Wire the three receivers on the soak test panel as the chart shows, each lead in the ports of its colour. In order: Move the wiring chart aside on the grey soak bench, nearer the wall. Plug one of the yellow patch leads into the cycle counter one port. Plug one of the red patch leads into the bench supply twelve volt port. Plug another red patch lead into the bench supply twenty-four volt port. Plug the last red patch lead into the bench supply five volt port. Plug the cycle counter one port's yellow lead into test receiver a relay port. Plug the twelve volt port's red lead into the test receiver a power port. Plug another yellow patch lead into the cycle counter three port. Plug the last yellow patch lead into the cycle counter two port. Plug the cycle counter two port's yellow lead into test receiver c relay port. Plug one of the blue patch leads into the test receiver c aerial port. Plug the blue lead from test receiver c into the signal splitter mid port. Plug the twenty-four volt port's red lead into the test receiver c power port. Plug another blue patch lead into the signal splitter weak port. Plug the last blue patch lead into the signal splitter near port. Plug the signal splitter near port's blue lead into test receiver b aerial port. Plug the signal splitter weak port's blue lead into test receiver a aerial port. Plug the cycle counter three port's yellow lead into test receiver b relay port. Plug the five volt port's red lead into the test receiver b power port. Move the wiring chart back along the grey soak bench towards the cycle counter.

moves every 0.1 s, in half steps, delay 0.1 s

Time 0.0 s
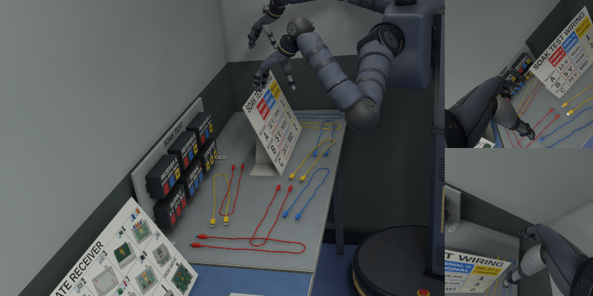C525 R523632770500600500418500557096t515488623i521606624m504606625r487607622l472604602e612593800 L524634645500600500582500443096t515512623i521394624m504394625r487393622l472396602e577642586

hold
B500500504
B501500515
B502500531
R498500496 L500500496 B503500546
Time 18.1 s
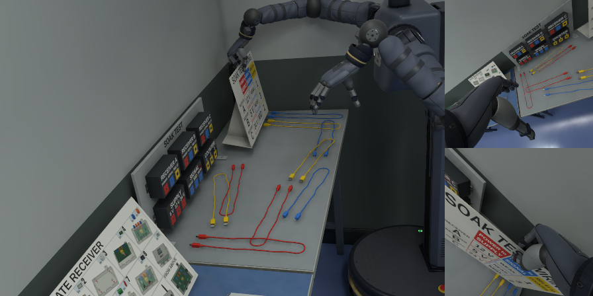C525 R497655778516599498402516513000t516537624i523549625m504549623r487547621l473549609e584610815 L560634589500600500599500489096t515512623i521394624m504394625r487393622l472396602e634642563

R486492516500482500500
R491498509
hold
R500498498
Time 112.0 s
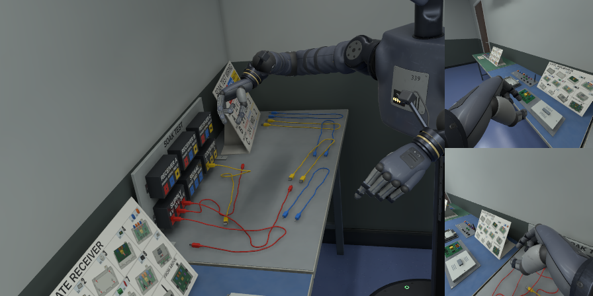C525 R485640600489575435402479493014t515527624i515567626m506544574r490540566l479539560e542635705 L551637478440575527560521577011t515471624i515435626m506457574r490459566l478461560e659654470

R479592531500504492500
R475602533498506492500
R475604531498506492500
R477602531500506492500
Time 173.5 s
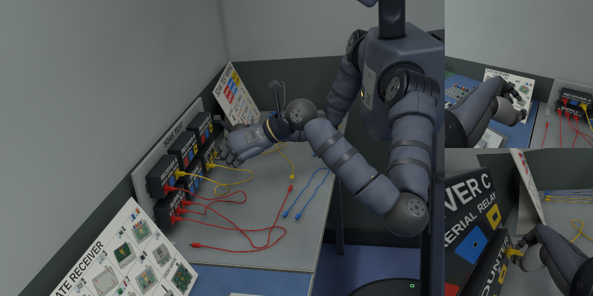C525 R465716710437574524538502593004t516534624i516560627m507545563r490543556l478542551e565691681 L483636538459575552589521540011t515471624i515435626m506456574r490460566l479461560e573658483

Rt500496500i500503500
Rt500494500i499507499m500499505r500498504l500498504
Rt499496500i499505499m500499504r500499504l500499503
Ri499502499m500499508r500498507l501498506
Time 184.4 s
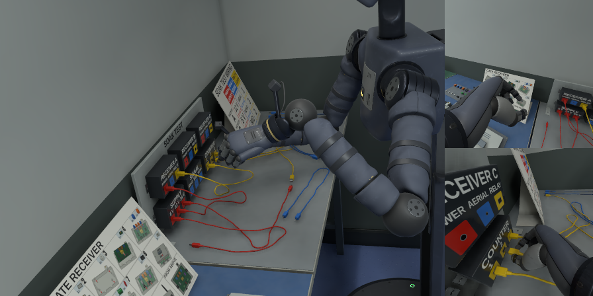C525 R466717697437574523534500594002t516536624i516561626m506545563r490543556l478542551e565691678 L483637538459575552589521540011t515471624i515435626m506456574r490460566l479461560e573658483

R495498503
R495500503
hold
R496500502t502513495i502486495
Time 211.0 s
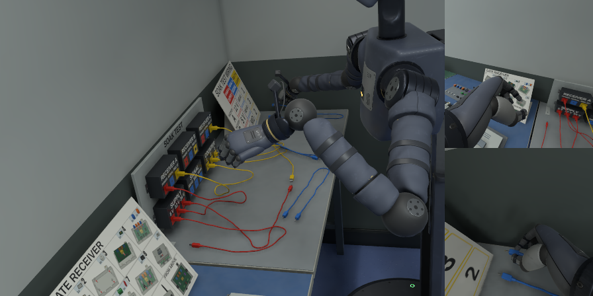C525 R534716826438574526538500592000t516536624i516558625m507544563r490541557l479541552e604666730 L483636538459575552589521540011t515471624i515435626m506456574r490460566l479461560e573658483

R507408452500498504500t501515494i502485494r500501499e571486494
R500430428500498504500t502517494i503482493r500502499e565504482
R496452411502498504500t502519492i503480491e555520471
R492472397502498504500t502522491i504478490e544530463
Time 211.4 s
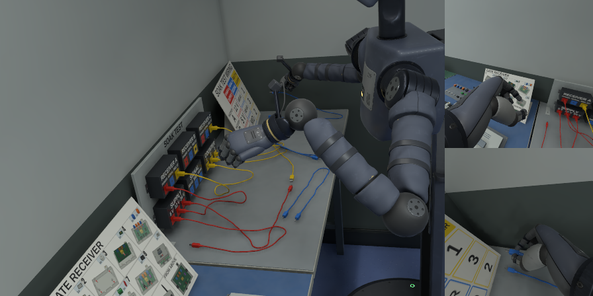C525 R535698814436572526537500593000t516536624i516558625m507545563r490543556l478542551e619663729 L483637538459575552589521540011t515471624i515435626m506456574r490460566l479461560e573658483

R483484393e531532463
R477490393500500504500e519532466
R468490395t503521491e506530472
R460488397499498503500e494526478
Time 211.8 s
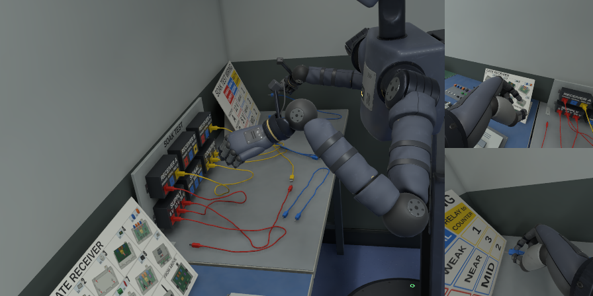C525 R531694791434570527537500593000t515537624i518558625m507545563r490543556l478542551e626669722 L483636538459575552589521540011t515471624i515435626m506456574r490460566l479461560e573658483

R453486400e481524485
R448484403500498500500e469522491
R444482405500498500500e460520495
R442482406e453518499
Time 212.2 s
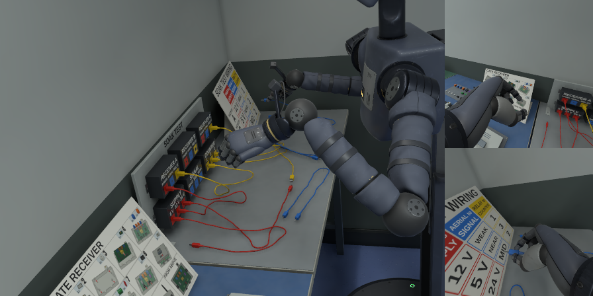C525 R521691770433570526536499593000t516537623i518558625m507545563r490543556l478542551e623674718 L483636538459575552589521540011t515471624i515435626m506456574r490460566l479461560e573658483

R443482408e444518499
R443480408500498500500t505521492e437518498
R443480408e430518494
R443482408499498498500e423518489
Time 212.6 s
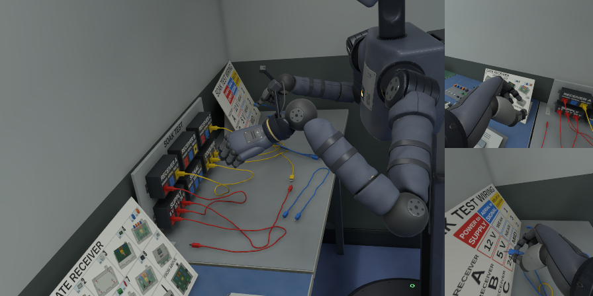C525 R511687753433570526536500593000t516537623i518558625m507545563r490543556l478542551e611678718 L483636538459575552589521540011t515471624i515435626m506456574r490460566l479461560e573658483

R443482408t504518493i501481492e415520482
R443482408498498496500t503511496i500488495e412518474
R445482407t502509497i500491497e410516466
R447482406498498496500e411514459
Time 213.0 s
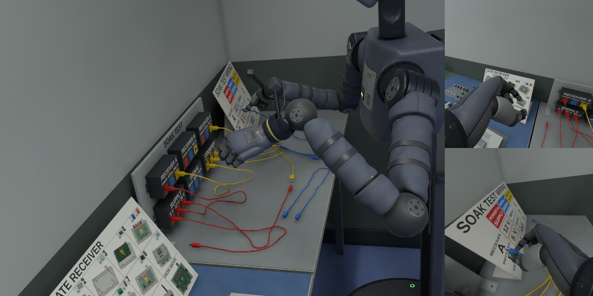C525 R499684733434571525535499594000t519536624i516558625m507545562r490543556l478542551e593683714 L483636538459575552589521540011t515471624i515435626m506456574r490460566l479461560e573658483

R447484406t500509497e412510452
R447484406496500497500e414514433
R445488407496500497500e419524404
R443494408498498496500e428526381
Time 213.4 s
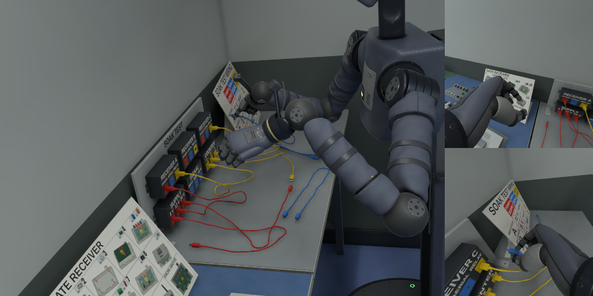C525 R486679710436573524535500594000t519536624i516558625m507545562r490543556l478542551e574685703 L483636538459575552589521540011t515471624i515435626m506456574r490460566l479461560e573658483

R441506422e446518386
R444522450499498498500e463506420
R452534479t499508498
R464538500t499511497i502488496
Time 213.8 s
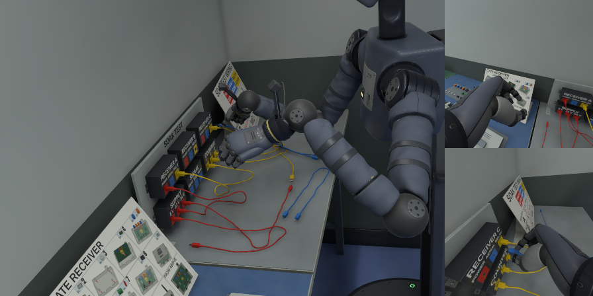C525 R474682696437574523534500594000t519536624i516558625m507545562r490543556l478542551e562689681 L483637537459575552589521540011t515471624i515435626m506456574r490460566l479461560e573658483

R477530507t500513495i503485494
R486520507t500511496i502488495
R493510504t500509497i501490496
R498504501i501491497
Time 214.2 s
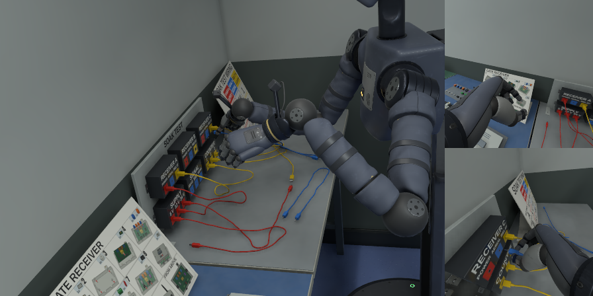C525 R469688697437574523534500594000t518536624i516558625m507545562r490543556l478542551e560689679 L483636538459575552589521540011t515471624i515435626m506456574r490460566l479461560e573658483

R500502500
hold
hold
R490500498
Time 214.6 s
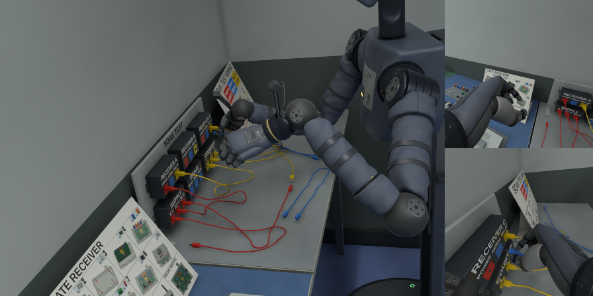C525 R469688697437574523534500594001t517536624i516558625m507545562r490543556l478542551e560689679 L483636538459575552589521540011t515471624i515435626m506456574r490460566l479461560e573658483

R483500497
R484500499
R488500504
R493498504
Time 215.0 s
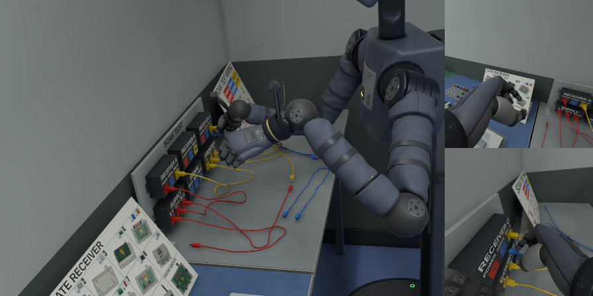C525 R466688697437574523534500594001t517536624i516558625m507545562r490543556l478542551e559688678 L483637538459575552589521540011t515471624i515435626m506456574r490460566l479461560e573658483

R495498503
R495500503
R494500501
hold
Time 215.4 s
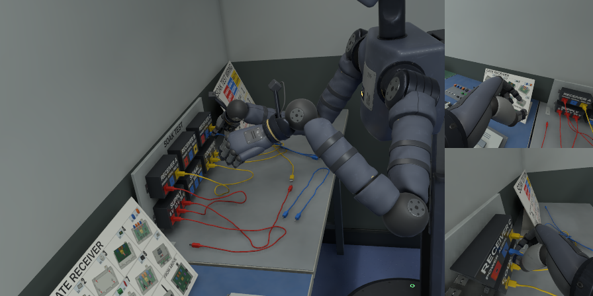C525 R465688697437574523534500594001t517536624i516558625m507545562r490543556l478542551e557687678 L483636538459575552589521540011t515471624i515435626m506456574r490460566l479461560e573658483

Rt501511497i502488496
Rt502514496i503485495
Rt502516494i503483493
R496500502t502519492i503480491
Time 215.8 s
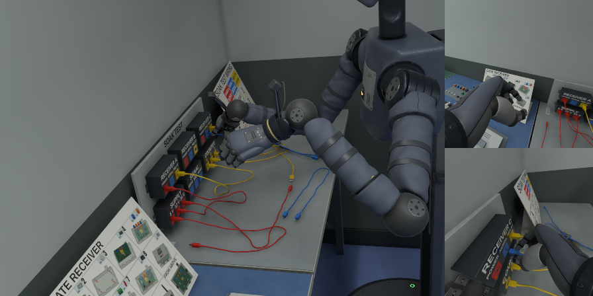C525 R465688697437574523534500594000t517536624i516558625m507545562r490543556l478542551e557687678 L483636538459575552589521540011t515471624i515435626m506456574r490460566l479461560e573658483

R496500504500492500500t503521491i504478490
R497500508500486500500
R495500509498488501500
R492502506
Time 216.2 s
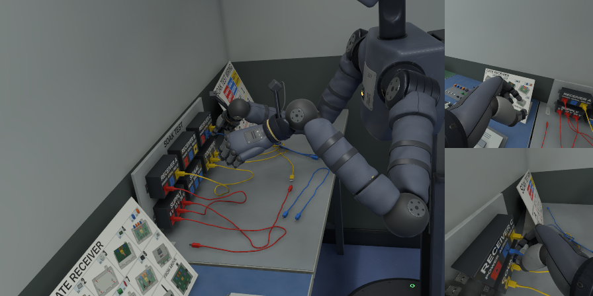C525 R464688698436574519528500596000t517537624i516557625m507545562r490543556l478542551e559688680 L484636538459575552589521540011t515471624i515435626m506456574r490460566l479461560e573658483

R488500504498500501500
R486500503500504500500
hold
hold
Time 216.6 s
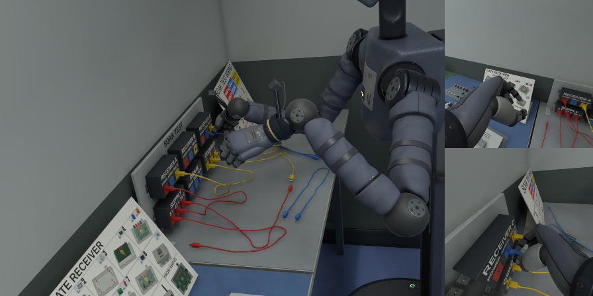C525 R463688698436574519529501596000t516537624i516558625m507545562r490543556l478542551e558687680 L484636538459575552589521540011t515471624i515435626m506456574r490460566l479461560e573658483

hold
R490504503498502501500t504524489i505475488
R486502503498504501500t504526488i505473487
R486502503498500501500t505527488i506473486
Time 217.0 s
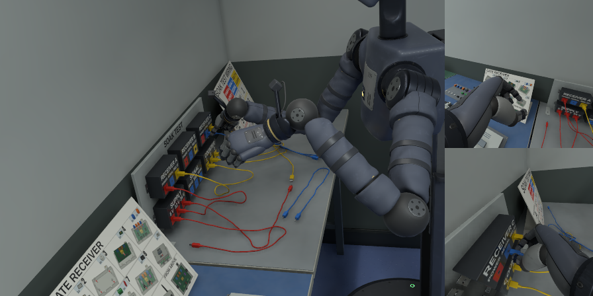C525 R463688698436574519530501595000t516537623i516558625m507545562r490543556l478542551e558687680 L484636538459575552589521540011t515471624i515435626m506456574r490460566l479461560e573658483

R485502505498496501500
R485502505498502501500i506472486
R483502502501510502500
R482504500501512502500
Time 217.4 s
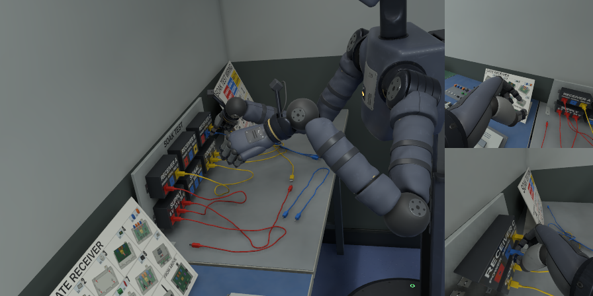C525 R463688699436575519532502595000t515537623i516557625m507545562r490543556l478542551e557687679 L484636538459575552589521540011t515471624i515435626m506456574r490460566l479461560e573658483

R482506500
R488506504500494500500
R492504506500484500500e511502523
R489504505500492500500
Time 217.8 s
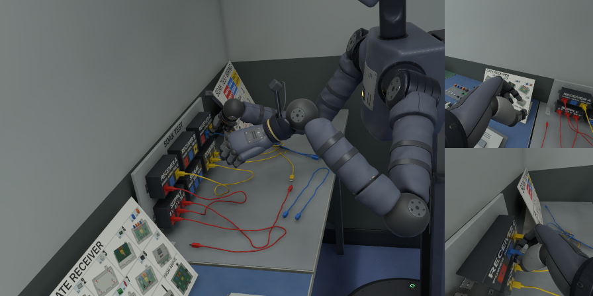C525 R462688699436574520533502595000t515537623i516557625m507545562r490543556l478542551e555686678 L484636538459575552589521540011t515471624i515435626m506456574r490460566l479461560e573658483

R488504504500502500500
R487504502
Rt507527487
hold
